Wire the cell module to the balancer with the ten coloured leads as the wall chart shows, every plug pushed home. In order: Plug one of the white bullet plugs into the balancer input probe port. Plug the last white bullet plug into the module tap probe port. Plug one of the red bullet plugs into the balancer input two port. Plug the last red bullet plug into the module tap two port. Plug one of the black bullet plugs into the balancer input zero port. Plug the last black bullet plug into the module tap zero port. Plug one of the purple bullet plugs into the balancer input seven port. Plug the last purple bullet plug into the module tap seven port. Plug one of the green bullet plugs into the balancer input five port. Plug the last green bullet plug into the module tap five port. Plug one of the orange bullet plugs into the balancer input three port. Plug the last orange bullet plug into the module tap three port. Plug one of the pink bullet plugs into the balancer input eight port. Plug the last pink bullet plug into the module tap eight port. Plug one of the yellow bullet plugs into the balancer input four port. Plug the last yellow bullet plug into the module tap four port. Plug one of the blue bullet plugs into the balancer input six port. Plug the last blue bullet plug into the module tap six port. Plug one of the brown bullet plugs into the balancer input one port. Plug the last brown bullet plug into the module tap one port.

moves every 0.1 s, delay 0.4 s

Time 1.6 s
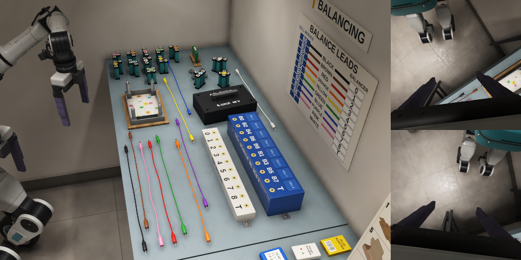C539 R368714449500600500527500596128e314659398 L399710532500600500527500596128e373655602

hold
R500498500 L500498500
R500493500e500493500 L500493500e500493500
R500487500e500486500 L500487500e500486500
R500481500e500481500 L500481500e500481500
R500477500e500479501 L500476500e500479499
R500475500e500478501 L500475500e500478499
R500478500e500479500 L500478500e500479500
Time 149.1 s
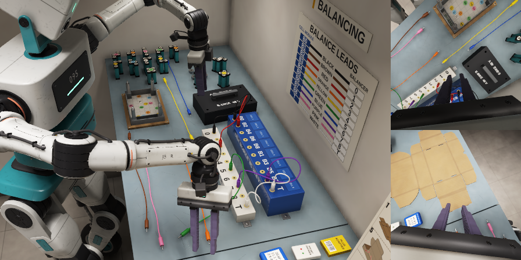C539 R504726405494592460406508532035e438643405 L509702552509600498526500597025e460634615

R500508523496507498500 L500501500
R502504511498503498500
R502501503499501499500
hold
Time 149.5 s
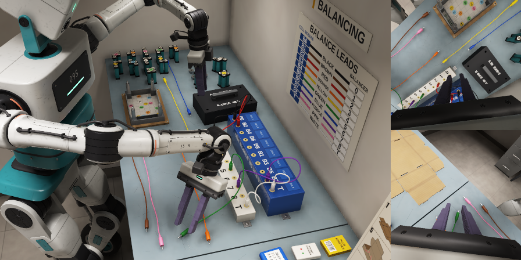C539 R493733428466586461421496561035e449652424 L509702552509600498526500597025e460634615

hold
hold
R500501499498495502503
R500503499494489505505
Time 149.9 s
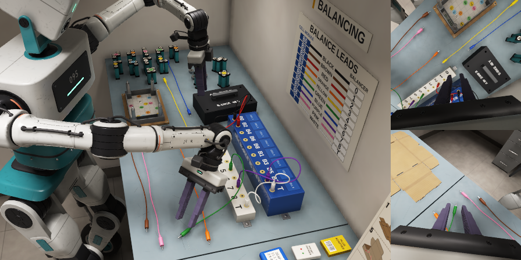C539 R493734432466585460424500565035e451654431 L509702552509600498526500597025e460634615

R500508499490482507500
R500511498487479507506
R500516498490483505500
R500521499494490502500
R500518500
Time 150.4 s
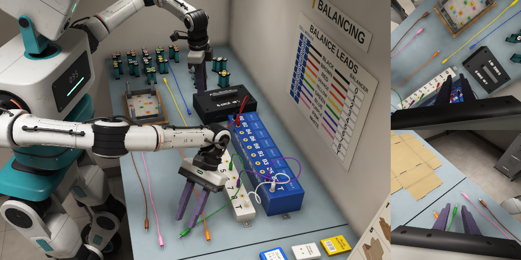C539 R493735432466582454419500559035e451656433 L509702551509600498526500597025e460634615

R500511500500499500460
hold
R500501500500500500500
hold
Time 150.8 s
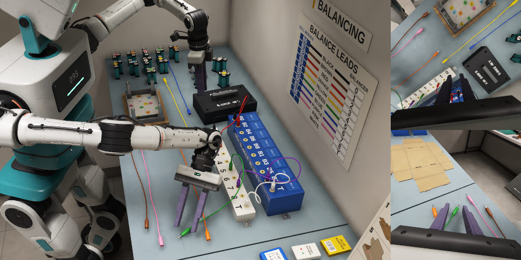C539 R493742431474571435407500537041e452662441 L509702552509600498526500597025e460634615

hold
hold
R500499500
R500491500e501491500
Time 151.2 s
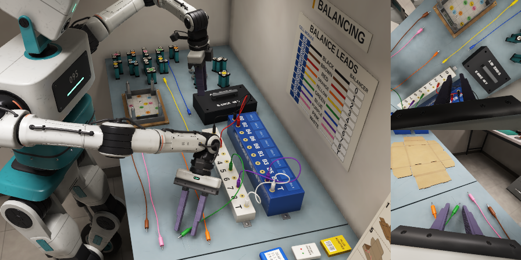C539 R493745431474571435407500536029e452664441 L509702552509600498526500597025e460634615

R500481500
R500477500
R500479500
R500488500
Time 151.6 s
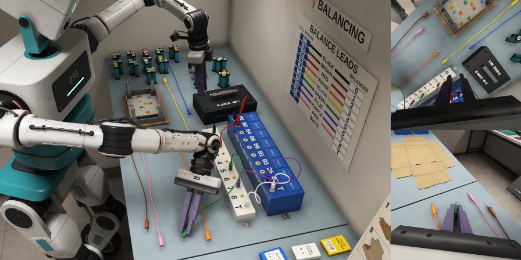C539 R493745431474571434407500536010e452664441 L509702552509600498526500597025e460634615

hold
hold
R500500500
hold
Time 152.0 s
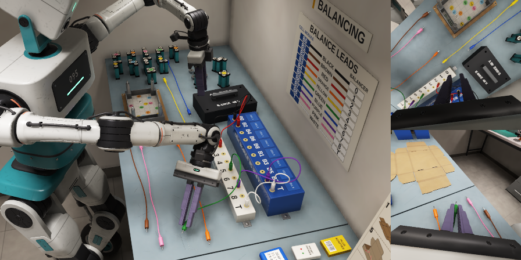C539 R493736431475571435407500536010e452657439 L509702552509600498526500597025e460634615

hold
R505496503504503499500
R510491508509506497500
R517485515515511493500
R524480521521515489500
R528476525524517486500
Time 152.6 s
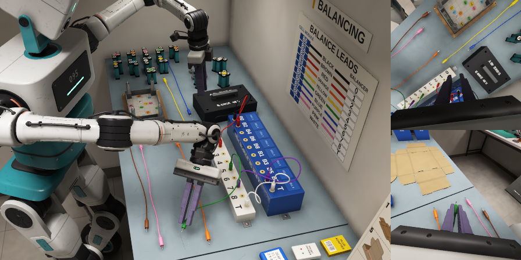C539 R493735431474571434407500536010e452656439 L509702552509600498526500597025e460634615

R530475526524518484500e496481483
R531475526524518483500
R531474526523518481500
R531474526521518479500
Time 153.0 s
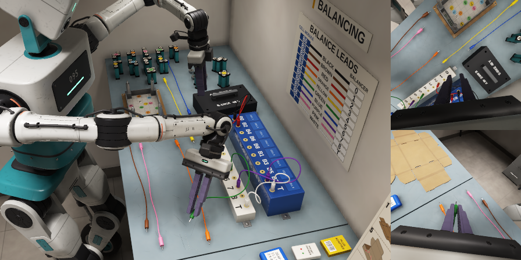C539 R501729437474586456414499551010e452653437 L509702552509600498526500597025e460634615

R530474526519519477500
R530474527518519476500
R531474527517518475500e484489470
R531475526514518474500e486487479
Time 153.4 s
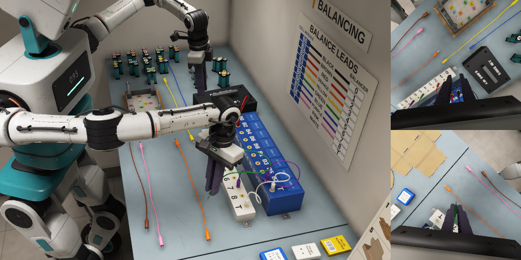C539 R515717449493600495431499572010e449645427 L509702552509600498526500597025e460634615

R530476525512517474500e490488488
R530483524510515477500
R530492521507512481500
R530507517504507488500
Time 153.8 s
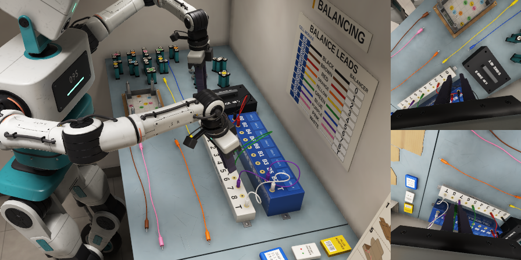C539 R528706460531593518454498589010e442640412 L509702551509600498526500597025e460634615

R528520512502503494500
R524527506
R517529503e510518515
R509529501e508516511
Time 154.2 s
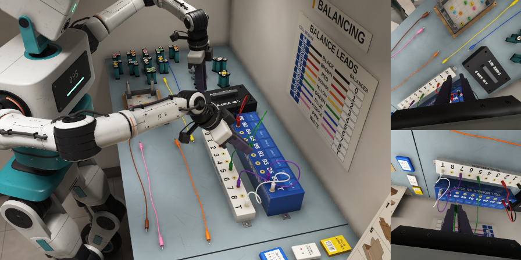C539 R542698470565574519475498597010e440636411 L509702552509600498526500597025e460634615

R504527500e505515506
R501520499e503510503
R500513500
hold
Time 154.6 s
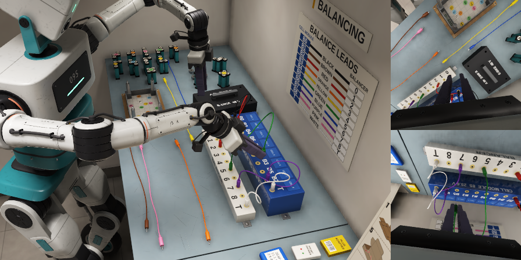C539 R552708474569570518477497597010e446645419 L509702551509600498526500597025e460634615

R500502500
hold
hold
hold
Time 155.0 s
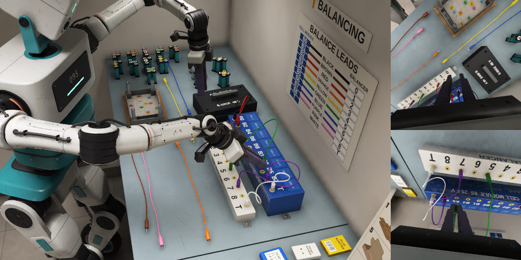C539 R553717474570570518477497597010e448649421 L509702551509600498526500597025e460634615

R499502500
R499505500
R499508499
R500508499
R500507500
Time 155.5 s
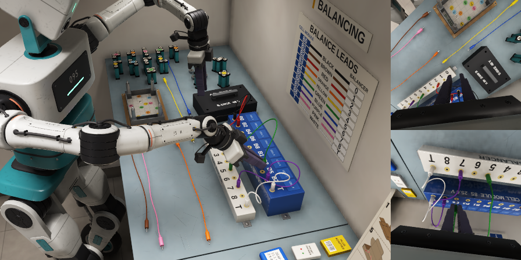C539 R553718474569570518477497597010e448650421 L509702552509600498526500597025e460634615

R500506500
R500505500
hold
hold
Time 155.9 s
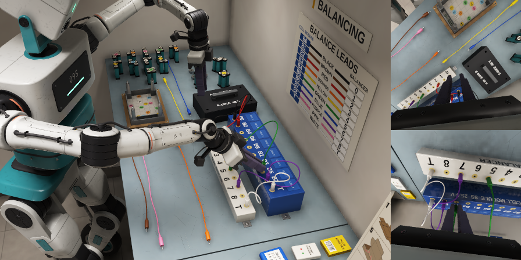C539 R553721474569570518477497597010e448651421 L509702552509600498526500597025e460634615

R499511500
R499518500
R499524500
R497529499
R497526499
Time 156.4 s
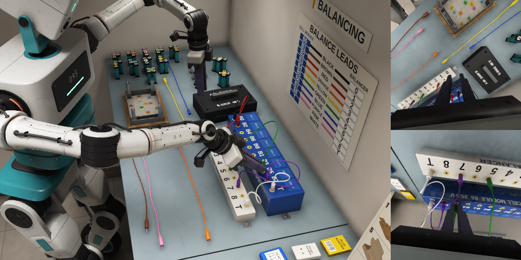C539 R553721474570569518477497597010e448652421 L509702552509600498526500597025e460634615

R498519499
R498510499e502499504
R499501500e501493504
R499499500
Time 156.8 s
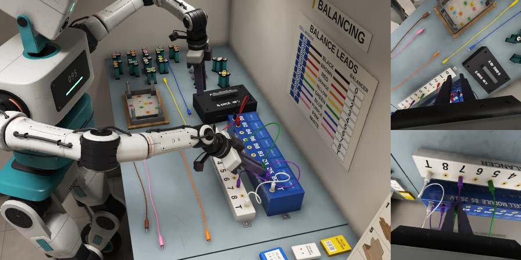C539 R553724474572567518477498597011e448655420 L508702552509600498526500597025e460634615

hold
hold
hold
hold
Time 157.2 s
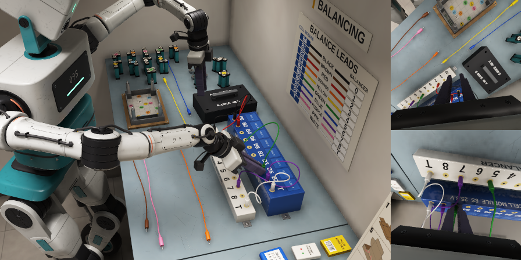C539 R553724474570569518477498597010e448653421 L509702552509600498526500597025e460635615

R499499500500500500514
hold
hold
hold
hold
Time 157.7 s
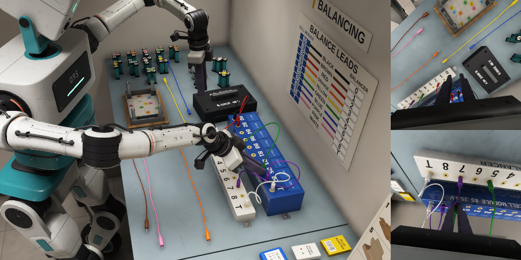C539 R553724474570570518477498597010e448653421 L509702552509600498526500597025e460634615

hold
R498498499
R494493498
R488485496 L499501499501502502500
R482475495 L496504497501505504500
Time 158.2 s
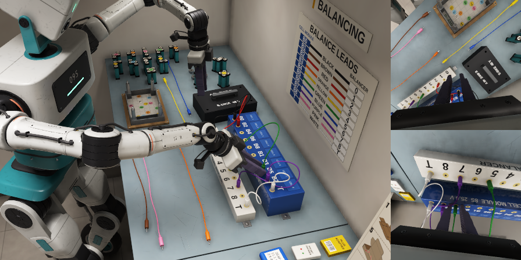C539 R553724474570570518477498597024e448652421 L509702552509600498526500597025e460634615

R479467494 L491509493503511508500
R479463495e486471483 L487514489505517513500
R478465492500501502500 L484517485507521516503
R474472487499503505500 L482519484510524517500e527498458
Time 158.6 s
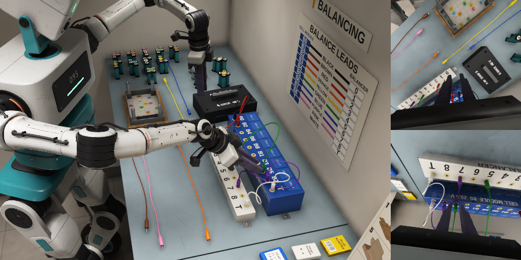C539 R549719473570569518477498597024e446650418 L509703551507600498528500596025e461634614

R466481480498505508500 L481519484512526517500
R458491472498508512500 L481519484514526516500
R453499467498510516500 L481520484515525514500
R451503464498511517500e480486483 L481520483516525512500
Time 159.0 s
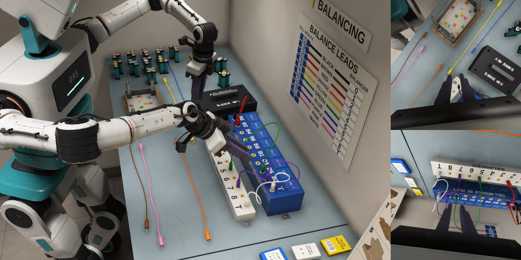C539 R539703470569571517479497598024e440638410 L502709546487599508553500585025e468634605

R449504463498511517500e479487484 L481520484517525510500
R448504463499511518500 L482520485517524508500
R449504463500512518500 L486522488514520506503
R449503463500512518500 L490524491510514504500e500517462
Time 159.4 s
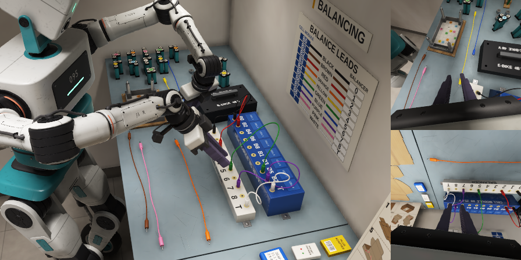C539 R520700457556583507492497600024e431630402 L494718539474589538582500557028e479637581

R450503464500511518500 L494522495506508502500
R452503465501510517500 L498517498502503500500
R460504471502509515500e480502486 L500511500
R472503480502506511500
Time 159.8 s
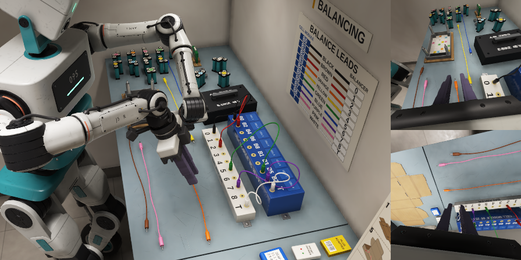C539 R497701441534594498510498599024e421626393 L487727533482573566596500527028e483645557

R484501489501503506500
R493501495500502503500
hold
hold
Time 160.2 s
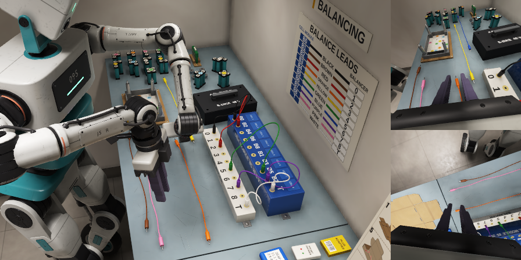C539 R478702428512599498524499597024e411627385 L486734532484570569598500522031e482650550

hold
hold
L500507501500503500503
L500515502500505500505
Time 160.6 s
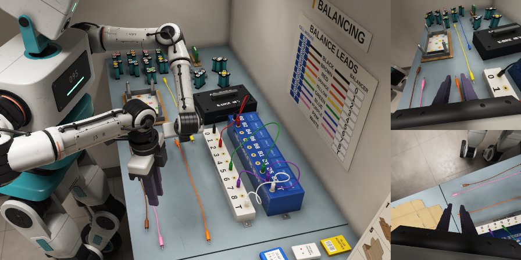C539 R475702426508600498526499596024e409628384 L486734532484571569598500522031e482650550

L500521502500505500500
L500523501500504500500
L500518501
L500511500
hold
